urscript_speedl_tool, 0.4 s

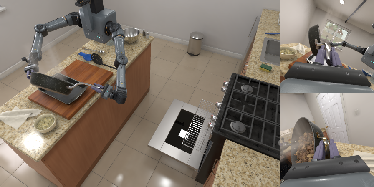R -847 947 1113, 29 -5 -96, -95 15 -29, 19. L -341 941 990, -91 -26 32, 38 -25 89, 20. Base. Camera 2130, -1 72 70, 100 2 0

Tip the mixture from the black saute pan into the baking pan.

speedl(in_tool([-0.014, -0.013, -0.016, 0.07, 0.27, -0.14]), a=5) # right
rq_move(255) # right
speedl(in_tool([-0.007, 0.030, -0.006, -0.04, -0.06, 0.31]), a=5) # left
rq_move(253) # left
set_base([0.000, 0.000, 0.000])
